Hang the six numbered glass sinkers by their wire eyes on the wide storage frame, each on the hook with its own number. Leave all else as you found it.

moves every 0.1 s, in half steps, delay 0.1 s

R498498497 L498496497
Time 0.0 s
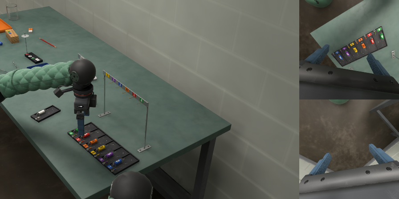C532 R500697386500600500501500600110e472659264 L454707528500600500501500600110e353706578

hold
L499496496
L503498493
L506500491
L508500487
L511502485497502500500
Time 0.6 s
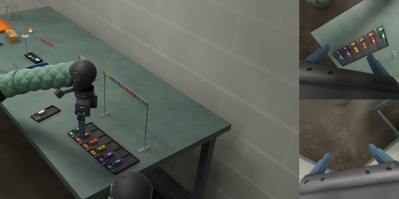C532 R500697386500600500501500600110e472659264 L455707526500600500501500600110e354706578

L513502481
L515502477497502500500
L517504473
L520504473498502501500
L520504470497502502500
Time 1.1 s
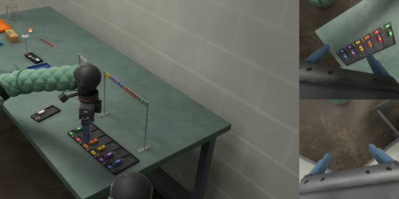C532 R500697386500600500501500600110e472659264 L460709521500600498503502600110e358704578

L521504468
L521506465497500500500
R497496500 L523506464497502500500
L523506464
L523506464498500501500e539476496
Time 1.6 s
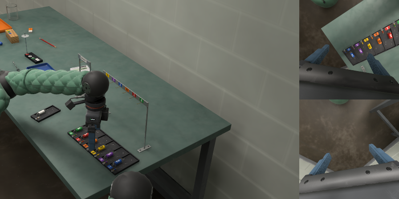C532 R500697386500600500501500600110e472659264 L466711513498600495504505600110e366700578

Re504502509 L522506462498498504500e538466495
L522504462e535460494
L522502459e539452492
L526502454500496503500e542434489
L524506455501494504500e539432489
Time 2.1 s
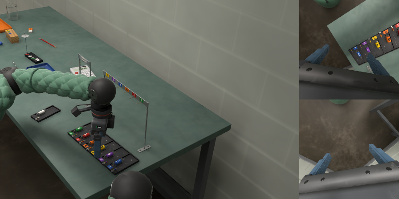C532 R500696386500600500501500600110e472659264 L471713505497600494503506600110e373694577

R498498497 L522506462501492504500e533432488
L516504471501492502500e523438488
L510504480501492502500e515444489
L508502484503492500500e515442487
L508504487503490500500e512440486
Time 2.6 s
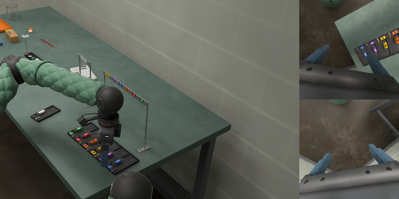C532 R500697386500600500501500600110e472659264 L476715497494600495496505600110e379679574

L507502493504488502500e509440486
L503500498504488502500e504438485
L501500504503486500500e497438482
L499500508503486500500e493438483
L498500514503484500500e491436481
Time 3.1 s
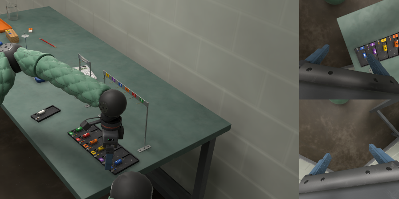C532 R500697386500600500501500600110e472659264 L478717497493600497485502599110e378665571

L496498518503482500500e488434479
L492496520504482499500e485438479
L490496524504482499500e485444479
L490494530504482499500e480446480
L487494534503480498500e478448479
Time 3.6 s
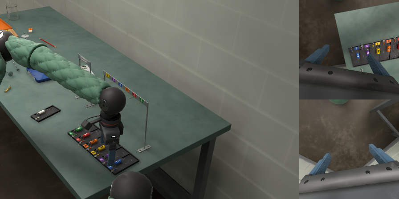C532 R500697386500600500501500600110e472659264 L477717503493600499470499595110e372651567

L486492535503480498500e476452480
L485492533502482499500e479456481
L483492535502482499500e479460481
L483492535503482498500e477464482
L483492535502482496500e477472485
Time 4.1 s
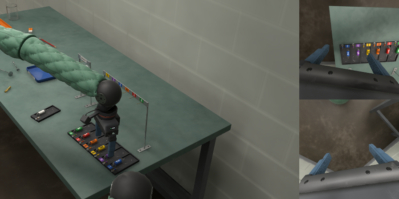C532 R500697386500600500501500600110e472659264 L474716513495600500453498588110e363639563

L481492536502482496500e477474485
L482492533500484497500e481478487
L481492531500484497500e483480487
L483492527500486497500e486484491
L484492526502488496500e489486491
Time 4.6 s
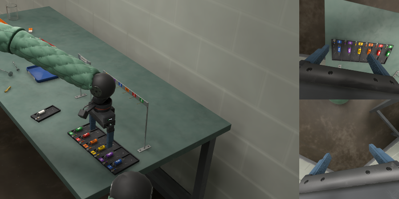C532 R500697386500600500501500600110e472659264 L470715522498600499440499580110e353633559

L485492523502490499500e490490493
L487494519502490499500e494494495
L487494517500492497500e498496497
L489494513500494497500
L490494507500496500500
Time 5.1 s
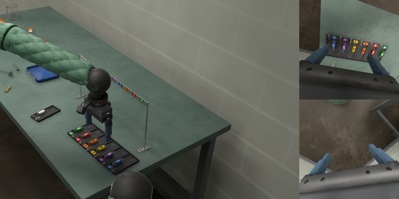C532 R500697386500600500501500600110e472659264 L467714528500600500433500575110e347629556

L494496502500496500500
hold
L497496500
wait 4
L498496497
L496494495
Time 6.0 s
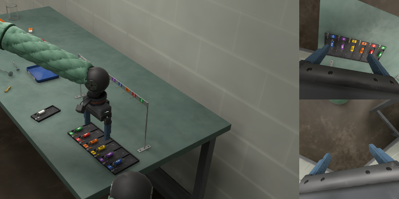C532 R500697386500600500501500600110e472659264 L466714529500600500432500573110e345629556

hold
hold
hold
L497504500500500500487
L496514498500500500460
L496532498500500500460
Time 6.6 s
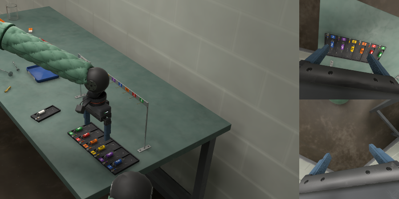C532 R500697386500600500501500600110e472659264 L466715528500600500432500573102e345629556

L499546498500500500460
L499560498500500500460e531520515
L498566497502502499460e532520514
L496562498e531522515
L497550500
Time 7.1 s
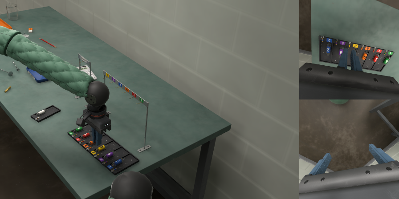C532 R500697386500600500501500600110e472659264 L466730528500600500432500574011e349632558

L497532500
L496518498
L498506497
hold
hold
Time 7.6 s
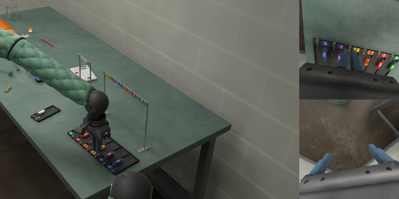C532 R500697386500600500501500600110e472659264 L465737528500600500432500574011e351635560

hold
L500504503500498500500
L503512508
L504522509
L503526508
L501524504500498500500
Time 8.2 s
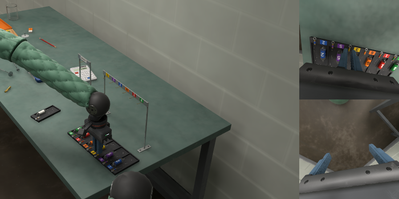C532 R500697386500600500501500600110e472659264 L466740530500600500432500573011e353637561

L500514500
L499504498
L497500500
hold
L499498498500500500497
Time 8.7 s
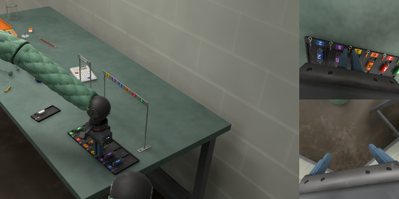C532 R500697386500600500501500600110e472659264 L467744530500600500431500572011e354638562

hold
hold
L496496498499500498497
hold
hold
